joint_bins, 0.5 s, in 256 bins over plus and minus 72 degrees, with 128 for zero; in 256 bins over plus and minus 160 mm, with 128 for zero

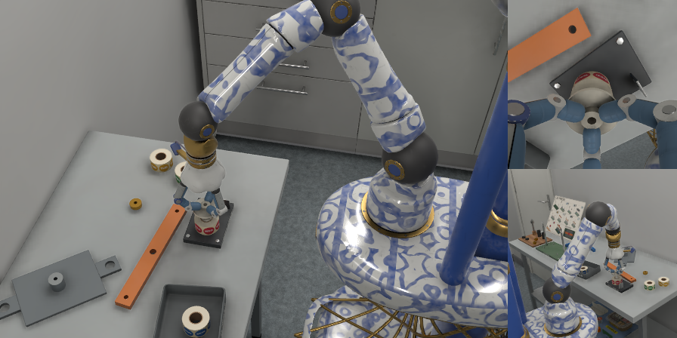R joints 31 33 59 110 -34 56 -160, 467 111 75, 1 0 -100, -91 -41 -1, 16, tips 0 -17 132, 14 8 132, -14 7 132. Torso joints 495. Base. Camera 159 975 1152, 16 -67 -73, -98 -21 -1

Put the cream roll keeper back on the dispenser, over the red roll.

127 129 126 129 126 126 129 3 128 128 128 128 128 128 128 128 128 128 128 128 128
